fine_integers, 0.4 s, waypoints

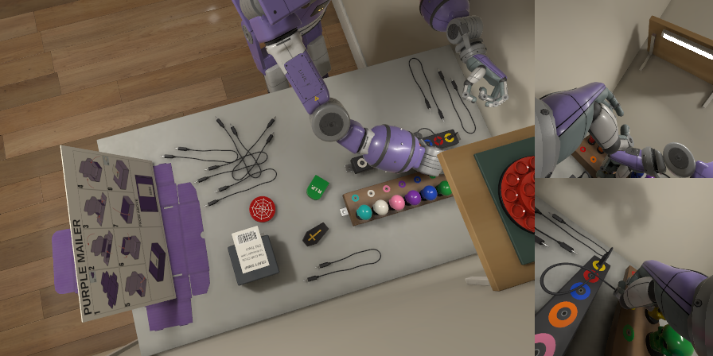R 583 98 26, 7 10 -99, 38 92 12, 0, tips 35 65 102, 21 42 64, 6 40 62, -9 37 58. L 507 163 237, 52 -81 -25, -84 -45 -29, 10, tips 18 -29 106, 17 -65 108, 7 -44 74, -10 -40 66. Base. Camera 522 -535 1181, -19 14 -97, 58 81 1
58298,9826,2616,6015,30298,1789,0,3497,6496,10171,2086,4163,6398,556,4027,6246,-949,3748,5810,50727,16273,23656,17532,-13325,15973,1047,1760,-2887,10629,1743,-6489,10807,669,-4380,7389,-1004,-4038,6603,0,0,0

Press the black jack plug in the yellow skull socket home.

57858,9284,706,6126,30593,1349,0,3458,6533,10190,2096,4168,6478,563,3937,6664,-968,3822,6090,51011,16323,23645,17537,-13312,15960,1075,1755,-2881,10629,1732,-6480,10798,667,-4387,7406,-1003,-3976,6533,-11,-13,0
